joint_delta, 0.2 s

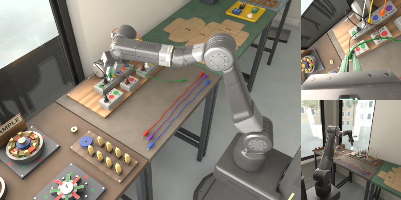R joints -22 35 52 -3 68 51, 703 175 1030, 40 10 -91, -42 -86 -28, 11. Torso joints 305. Base. Camera -49 845 1839, 44 -55 -71, -80 -60 -3

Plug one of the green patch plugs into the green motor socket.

R503508499457458443489
